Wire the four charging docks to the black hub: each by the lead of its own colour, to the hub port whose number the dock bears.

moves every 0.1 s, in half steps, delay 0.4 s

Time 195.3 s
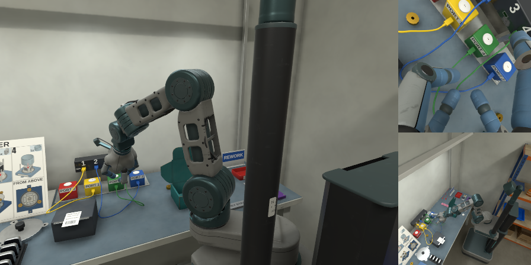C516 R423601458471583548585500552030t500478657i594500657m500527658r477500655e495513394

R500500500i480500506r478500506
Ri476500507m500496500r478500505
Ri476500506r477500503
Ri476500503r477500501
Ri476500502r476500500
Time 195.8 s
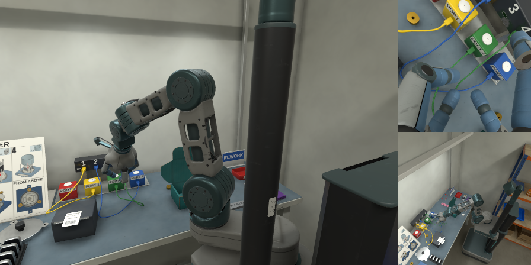C516 R423601458471583548585500552028t500478657i593500657m500525658r472500656e496513394

Ri476500500r476500499
Ri476500498r476500497
Ri482500497r477500495
Ri486500497r477500493
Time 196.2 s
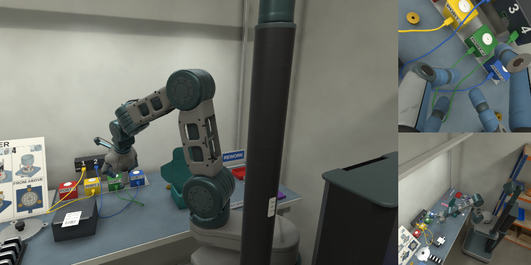C516 R423601458471583548585500552025t500478657i564500664m500522658r444500661e496513394

Ri489500496r477500492
Ri491500496r478500490
R501498503500498500500i492500496r481500491
R505486515501494498500r485500492
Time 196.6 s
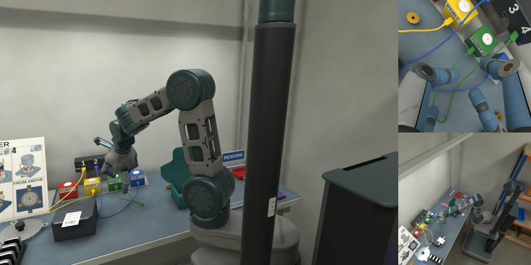C516 R423601458471583548585500552025t500478657i540500663m500522658r420500659e496513394

R512472530500490496500r489500494
R519452550501484492500r491500495
R527436568502478490500r492500495
R535428582501472487500r493500495
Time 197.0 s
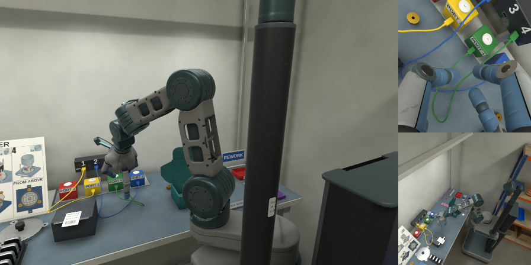C516 R423600458471583548585500553025t500478657i529500659m500522658r395500649e496513394

R542426591501468486500r493500495
R555440596502464484500r494500495
R567456597505460482500
R581478596506454479500
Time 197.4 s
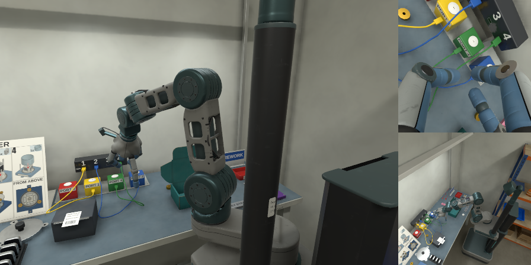C516 R428589470470584544576494564025t500478657i526500658m500522658r381500641e502512400

R589496591507450477500
R593512586506450479500
R597520583508450479500
R597524581507450481500
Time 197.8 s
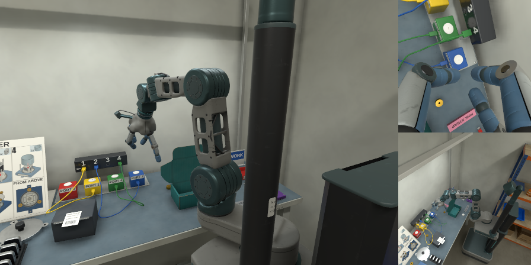C516 R441577490470587538554483582025t500478657i526500658m500522658r377500638e508513413

R598524579507452481500
R598524579507452481500
R596526578507450481500
R595534576505446482500
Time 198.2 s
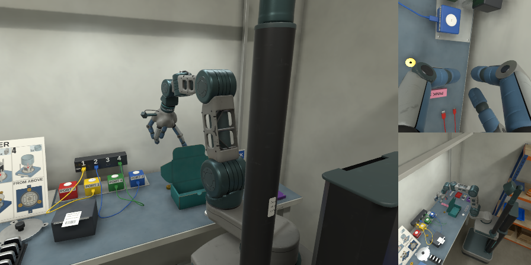C516 R461580509471590532516472595025t500478657i526500658m500522658r377500638e515514427

R594542573503448482500
R591556565496460483500
R581570555486474486500
R569582544482482486500
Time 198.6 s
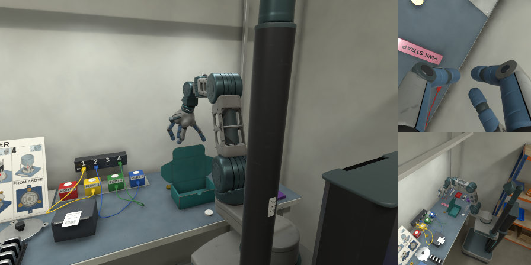C516 R482586525473593526477468592025t500478657i526500658m500522658r377500638e524519444

R557584531481484488500
R538576517483494489500
R529568509488504493500
R518556503491506495500
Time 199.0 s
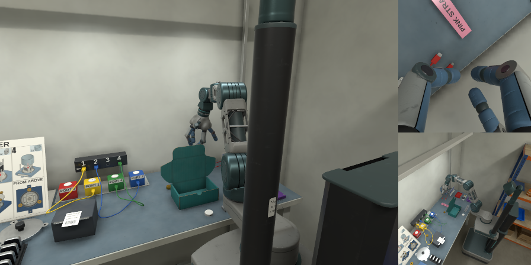C516 R499597537478596515451476584025t500478657i526500658m500522658r377500638e530527459

R513544501491506495500
R504524500
R500508500
R500498500
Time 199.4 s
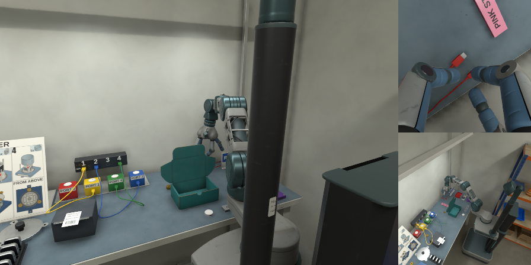C516 R509615541485599500446491584025t500478657i526500658m500522658r377500638e533541473

hold
hold
hold
R499514497498500499500r498500499
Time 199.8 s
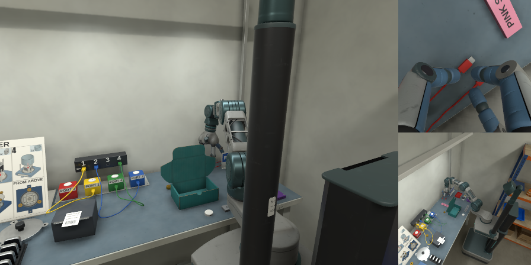C516 R510620541487599498447495585025t500478657i526500658m500522658r377500638e533543474

R497528497495500496500
R495538496493500495500r498500499
R495538496495500496500r498500498
R500532496
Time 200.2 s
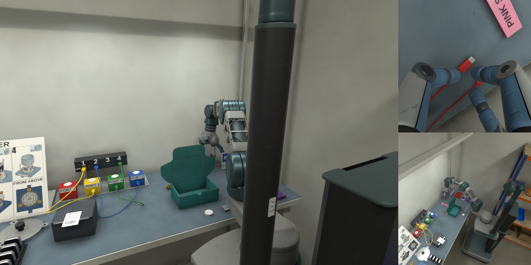C516 R510620541487599498447495585025t500478657i526500658m500522658r377500638e533543474

R501524498
R500516500500500500500r498500498
R498512499
R496506499
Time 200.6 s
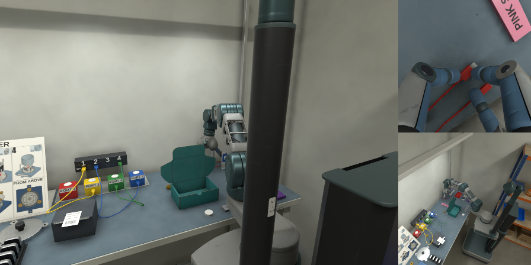C516 R510628540489599494447500585025t500478657i526500658m500522658r374500636e531547476

R494504498r498500498
R496504499
hold
Rr498500498
